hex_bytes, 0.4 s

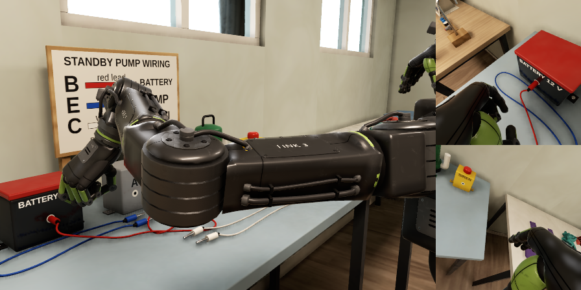R 614 47 1124, 0 100 0, -42 0 91, 96, tips 15 -12 123, 21 106 124, 4 106 125, -13 107 122, -28 104 102. L -245 244 684, 3 92 40, 83 -24 50, 12, tips 18 -28 107, 17 -66 107, 7 -44 74, -10 -40 66, -22 -39 60. Base. Camera 352, 0 19 98, 100 0 0

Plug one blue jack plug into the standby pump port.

7FE7FB7FF8008008000008008008008008008008008008008008008008008008007B0A688C673F6E4DF1DE1800800800800800800800800800800800800800800800800800800
